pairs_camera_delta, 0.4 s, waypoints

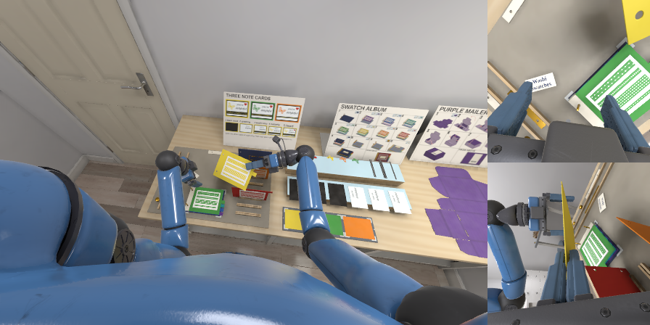R 23 16 754, -95 21 25, 26 1 97, 5. L -225 56 827, 14 27 95, 43 85 -31, 94. Base. Head 11 57. Camera 860, 0 -54 -84

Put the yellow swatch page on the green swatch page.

R: position x=+1 y=+1 z=+0 grip=-5 | L: position x=+14 y=-24 z=-24 rotation rx=+11.0 ry=+8.1 rz=+21.5 | base forward=+0 left=+0 turn_left=+0.0 | head pan=-0.1 tilt=+0.0
